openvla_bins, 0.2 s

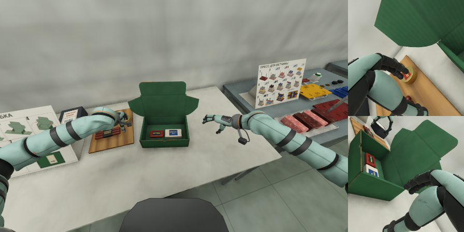R 186 55 583, -28 48 83, -77 -63 11, 70, tips 12 -3 105, 18 80 106, 3 81 105. L -261 43 617, -1 62 78, 18 77 -61, 65, tips 12 0 105, 18 -78 105, 3 -78 105. Base. Head 0 43. Camera 1410, 0 -67 -74

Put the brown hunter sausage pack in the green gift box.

128 128 128 128 128 128 223 128 128 128 128 128 128 128 128 128 88 128 128 128 121 120 210 128 128 128 128 128 128 128 128 128 128 128 128 128 128
